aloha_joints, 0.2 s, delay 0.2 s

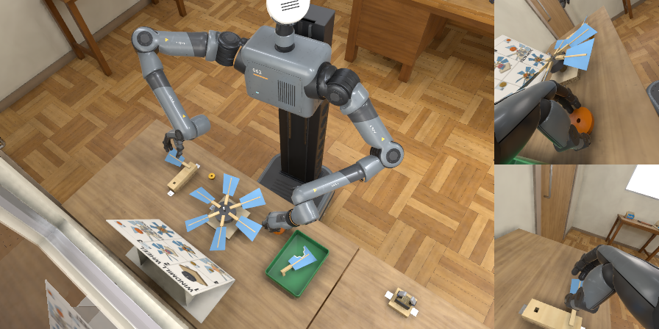R joints 97 77 -120 126 -121 90 0, 416 -330 174, 36 -11 -93, -18 -98 5, 37, tips 17 20 124, 26 73 125, 6 73 125, -13 40 66. L joints 3 49 -31 114 66 -55 -38, 442 170 19, 0 -3 -100, -35 94 -3, 50, tips 17 -12 123, 26 -78 125, 6 -78 125, -13 -40 63. Torso joints 680. Base. Camera 948 499 1397, -42 -36 -83, -52 85 -10
[0.051, 0.861, -0.541, 1.991, 1.145, -0.957, -0.667, 0.52, 0.017, -0.012, 0.123, 0.026, -0.078, 0.125, 0.006, -0.078, 0.125, -0.013, -0.040, 0.063, 1.693, 1.352, -2.090, 2.201, -2.113, 1.569, 0.000, 0.38, 0.017, 0.020, 0.124, 0.026, 0.073, 0.125, 0.006, 0.073, 0.125, -0.013, 0.040, 0.066, 0.680, 0.000, 0.000, 0.000]

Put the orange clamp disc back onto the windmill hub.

[0.022, 0.912, -0.471, 2.136, 1.088, -1.007, -0.470, 0.36, 0.017, -0.025, 0.123, 0.025, -0.071, 0.124, 0.006, -0.072, 0.123, -0.013, -0.041, 0.058, 1.693, 1.352, -2.091, 2.201, -2.113, 1.569, -0.001, 0.35, 0.017, 0.022, 0.123, 0.026, 0.071, 0.125, 0.006, 0.072, 0.125, -0.013, 0.040, 0.066, 0.680, 0.000, 0.000, 0.000]
